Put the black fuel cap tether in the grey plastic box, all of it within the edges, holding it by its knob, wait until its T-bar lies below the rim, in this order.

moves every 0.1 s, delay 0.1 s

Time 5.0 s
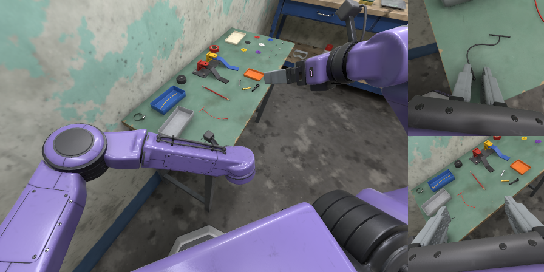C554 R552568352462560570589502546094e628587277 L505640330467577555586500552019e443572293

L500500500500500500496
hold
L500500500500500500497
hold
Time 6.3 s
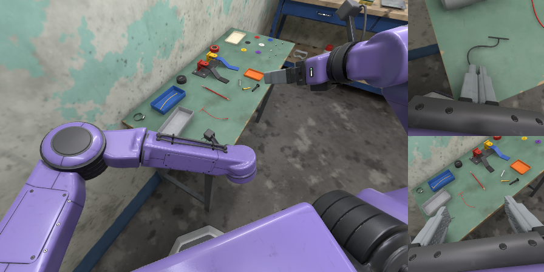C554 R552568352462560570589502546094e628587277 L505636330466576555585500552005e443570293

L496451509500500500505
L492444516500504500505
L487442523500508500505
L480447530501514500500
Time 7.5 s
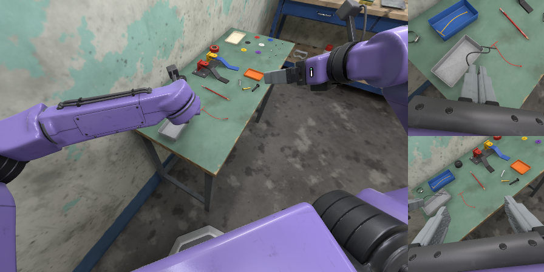C554 R552568352462560570589502546094e628587277 L482604357499575566600500502004e408563283

L470500527501516500500
L478501521501512500500
L484501514
L491500508501504500500
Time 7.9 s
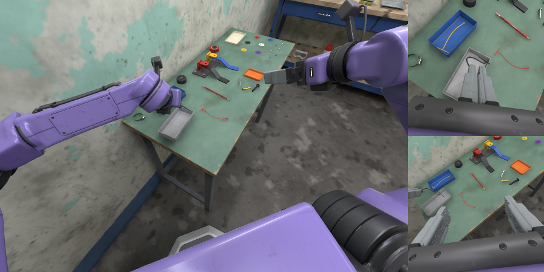C554 R552568352462560570589502546094e628587277 L474605364509575566599500487004e401567280

hold
L499500501500501500500
hold
hold
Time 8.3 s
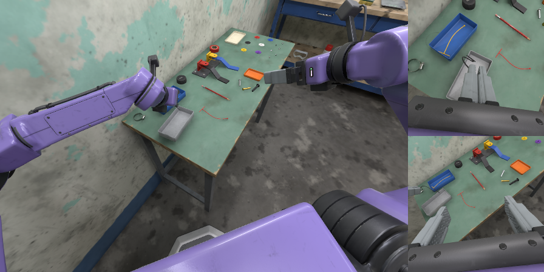C554 R552568352462560570589502546094e628587278 L473604365510575566599500485004e400568279

hold
hold
hold
hold
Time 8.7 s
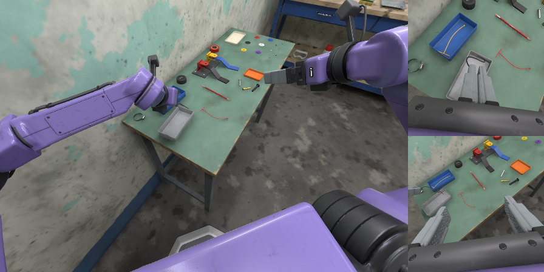C554 R552568352462560570589502546094e628587278 L473604365510575566599500485004e400568279

hold
hold
hold
hold
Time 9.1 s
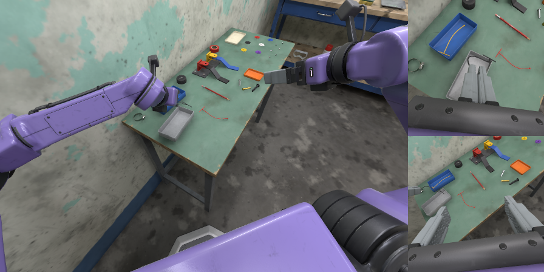C554 R552568352462560570589502546094e628587278 L473604365510575566599500485004e400568279

hold
hold
hold
hold
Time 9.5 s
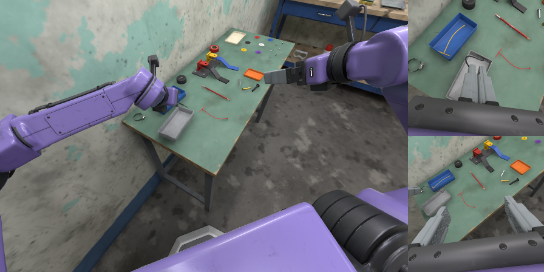C554 R552568352462560570589502546094e628587278 L473604365510575566599500485004e400568279

hold
hold
hold
hold
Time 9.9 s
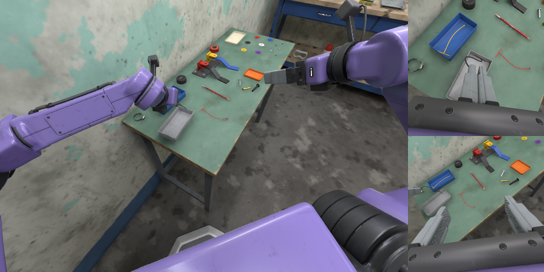C554 R552568352462560570589502546094e628587278 L473604365510575566599500485004e400568279

hold
hold
hold
hold
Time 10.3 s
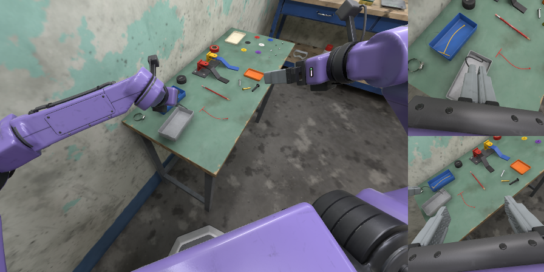C554 R552568352462560570589502546094e628587278 L473604365510575566599500485004e400568279

hold
L500503501
L501507502
L501514504
L501521505499500499500
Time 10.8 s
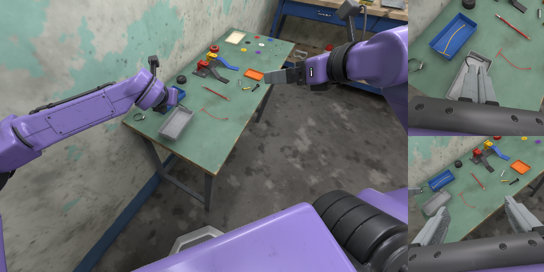C554 R552568352462560570589502546094e628587278 L473606366510575566599500485004e400569279

L501529504
L499536501
L496540496
L492541491
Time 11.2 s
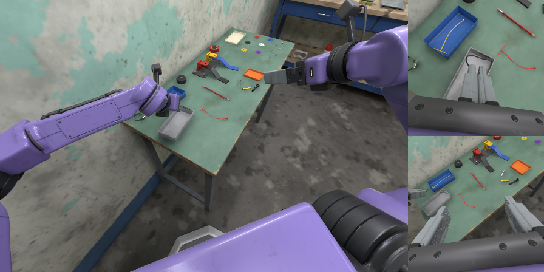C554 R552568352462560570589502546094e628587277 L473615367510575565599499485004e400574280

L489539488
L488539486
L490536489
L493533491
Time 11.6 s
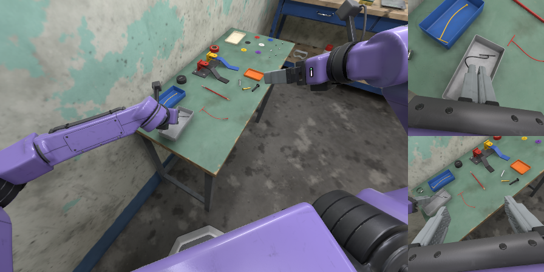C554 R552568352462560570589502546094e628587278 L470627363510575565599499485004e397580277

L496529495
L498524498
L499519499
L500513500
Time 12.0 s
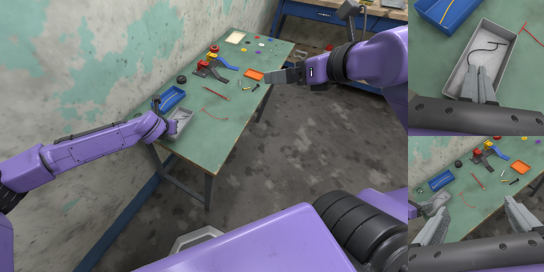C554 R552568352462560570589502546094e628587278 L468636362510575565599499485004e396583276

L500508500
hold
hold
hold
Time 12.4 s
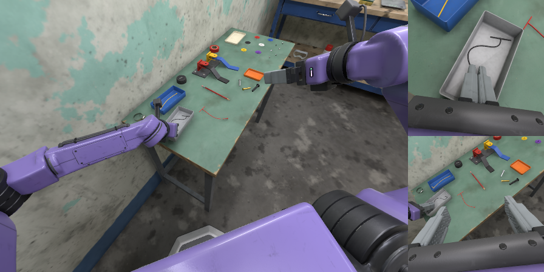C554 R552568352462560570589502546094e628587278 L468639362510575565599499485004e397585276

hold
L500500500500500500510
L500500500500500500508
hold
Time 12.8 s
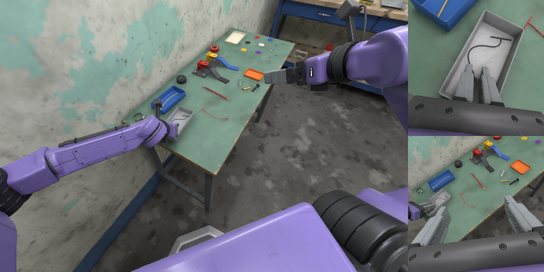C554 R552568352462560570589502546094e628587278 L468639362510575565599499485012e397585276

hold
L500497499e499502499
L500491499
L500480499
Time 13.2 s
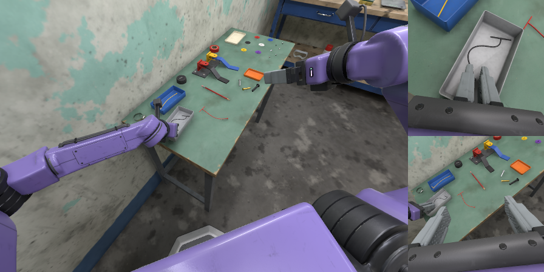C554 R552568352462560570589502546094e628587278 L469639362510575565599499485012e396585276

L499466499
L499453495500501501527
L498442488500502501500
L496441480500503501526
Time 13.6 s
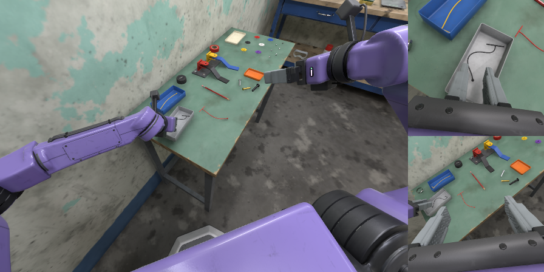C554 R552568352462560570589502546094e628587278 L468626360510575565599500484039e395578275

L495447472500503500500
L494459470
L495472474
L497484482
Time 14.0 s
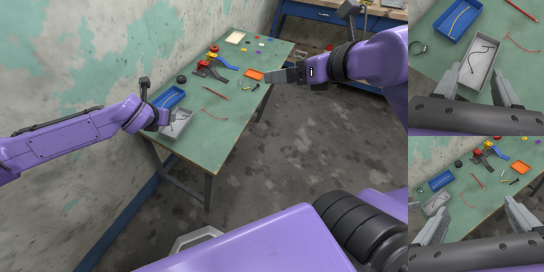C554 R552568352462560570589502546094e628587278 L467611352512575565598500482053e390570270

L498493490
hold
hold
hold
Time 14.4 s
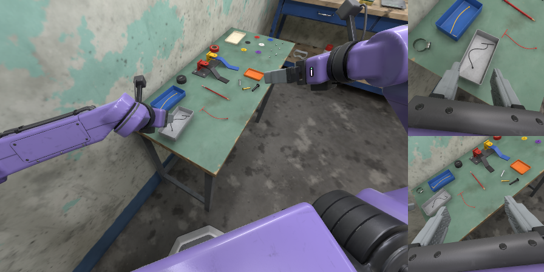C554 R552568352462560570589502546094e628587278 L466609349512575565598500482053e388569269

hold
hold
hold
hold
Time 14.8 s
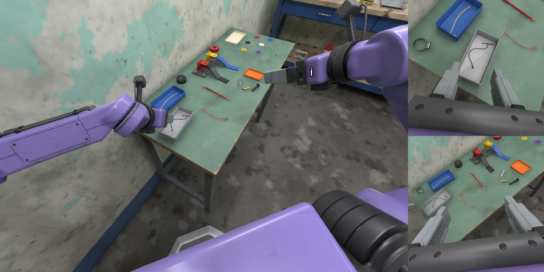C554 R552568352462560570589502546094e628587278 L466609349512575565598500482053e388569269

hold
hold
hold
hold
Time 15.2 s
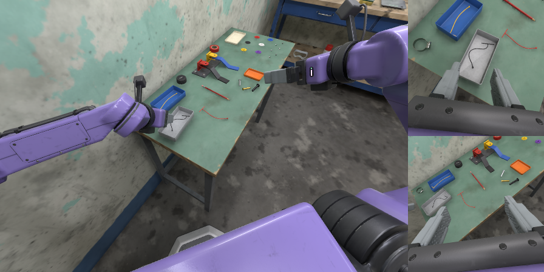C554 R552568352462560570589502546094e628587278 L466609349512575565598500482053e388569269

hold
hold
hold
hold
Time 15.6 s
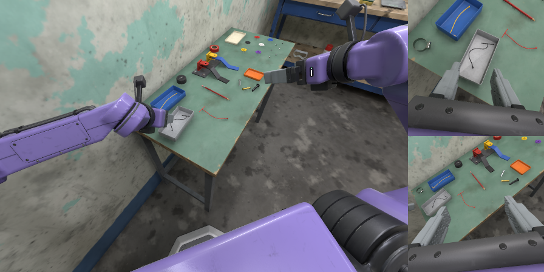C554 R552568352462560570589502546094e628587278 L466609349512575565598500482053e388569269

hold
hold
hold
hold
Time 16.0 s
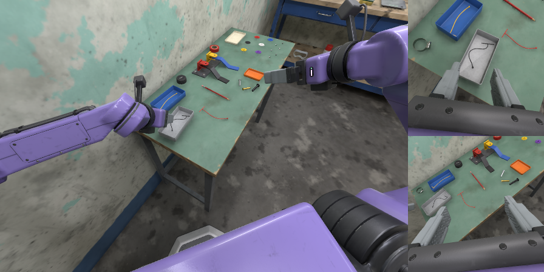C554 R552568352462560570589502546094e628587278 L466609349512575565598500482053e388569269

done
